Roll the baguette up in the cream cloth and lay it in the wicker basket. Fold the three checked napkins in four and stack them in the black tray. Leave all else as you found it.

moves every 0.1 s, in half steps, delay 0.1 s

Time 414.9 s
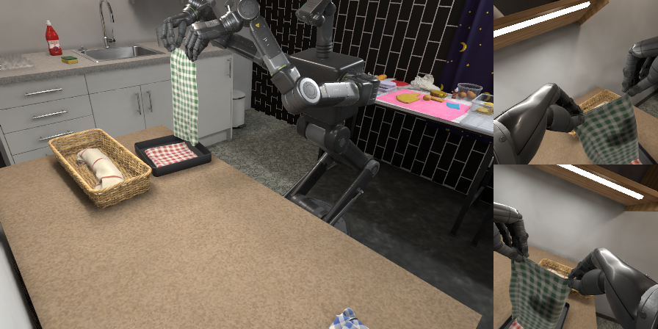C530 R437552544495587451428463441000t515538626i522551626m503550626r487547622l473549609e471556651 L456552516453587511579537549000t517464626i521451625m504450626r487453622l472451609e546577497

hold
R507502508499500502500 L508500506
R510506516 L511504514
R513512523 L514512521499502502500
R514516521 L514518521
R510526512501500503500 L510528512
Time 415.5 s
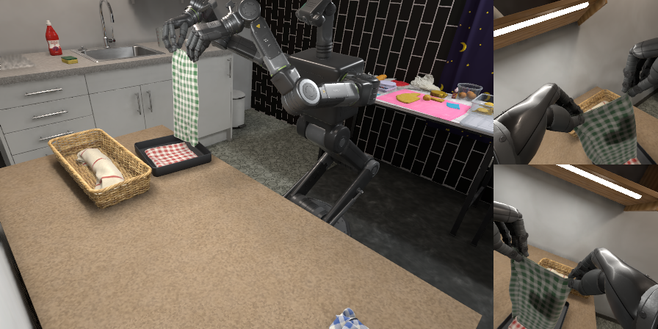C530 R438554547495587451428462441000t515538626i522551626m503550626r487547622l473549609e471557654 L457553519452587511579538548000t517464626i521451625m504450626r487453622l472451609e546579497

R505534503 L504534502
R499538497 L497538496
R494536495 L495536493
R488530492 L489532490
R484528487 L485528486501500503500
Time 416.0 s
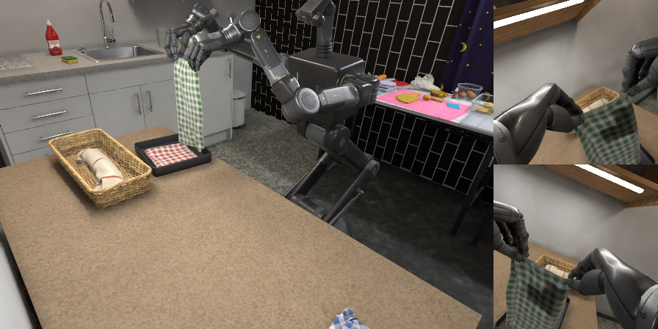C530 R438562548494587451429462441000t515538626i522551626m503550626r487547622l473549609e471561657 L457562520452587511579538548000t517464626i521451625m504450626r487453622l472451609e547586496

R478524482499500502500 L478526482e505516494
R475526478 L475526478499500502500
R475524478e496504487 L475524478
R476524481497500501500 L476524481
R478522482 L478524482
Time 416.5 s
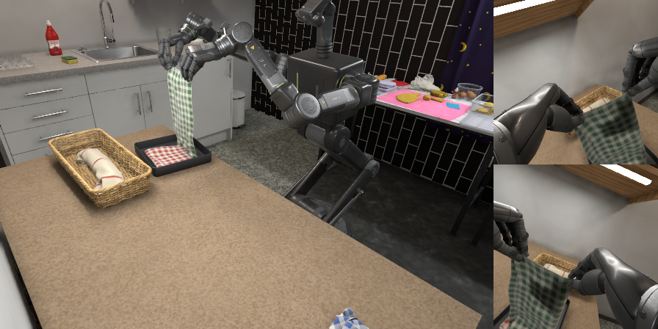C530 R432569543493587451429461441000t515538626i522551626m503550626r487547622l473549609e469564654 L451569516451587510579539548000t517464626i521451625m504450626r487453622l472451609e547589495

R478524482 L478524482
R478524482 L478524482
R476524481 L478522482
R476522481 L478522482
R476522481 L476524481
